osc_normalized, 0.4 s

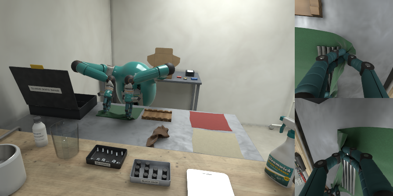R 541 -96 37, 57 0 -82, -82 0 -57, 0, tips 0 -6 146, 12 5 147, -12 4 148. L 591 86 49, 21 0 -98, 98 1 21, 0, tips 0 7 146, 12 -3 147, -12 -5 148. Base. Camera 1723 395 621, -92 -15 -36, -17 99 3

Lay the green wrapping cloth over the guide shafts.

[0.000, 0.000, 0.000, 0.000, 0.000, 0.000, 1.00, 0.000, 0.000, 0.000, 0.000, 0.000, 0.000, 0.000, 0.000, 0.000, -0.085, 0.000, 0.012, 0.007, -0.173, 0.000, 1.00, 0.000, 0.000, 0.000, 0.000, 0.000, 0.000, 0.000, 0.000, 0.000, 0.000, 0.000, 0.000]
